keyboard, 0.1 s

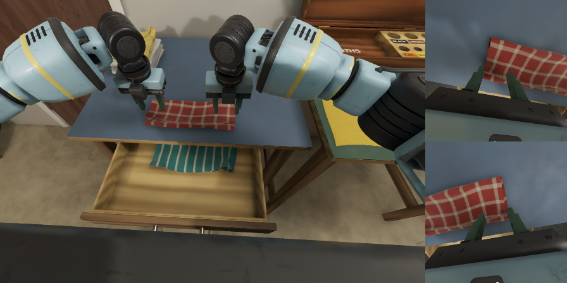R 41 396 368, 2 100 9, 100 -1 -4, 49. L -180 396 382, -1 100 9, 100 1 -4, 50. Base. Head 3 57. Camera 1230, 0 84 54, 100 0 0

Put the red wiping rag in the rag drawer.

R> a1 f1 w3 L> d1 f1 w3
